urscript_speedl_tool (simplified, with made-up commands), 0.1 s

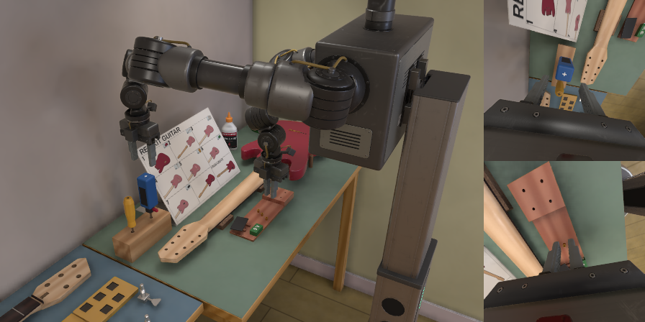R 87 863 1302, 0 100 0, 76 0 -65, 16. L -299 664 1192, 0 100 0, 85 0 -53, 60. Base. Camera 951, -1 49 87, 100 1 0

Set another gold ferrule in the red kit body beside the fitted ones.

right: speedl(in_tool([-0.111, 0.053, 0.084, 0.00, 0.00, 0.00]), a=5)
right: rq_move(218)
left: speedl(in_tool([0.000, 0.000, 0.000, 0.00, 0.00, 0.00]), a=5)
left: rq_move(117)
set_base([0.000, 0.000, 0.00])
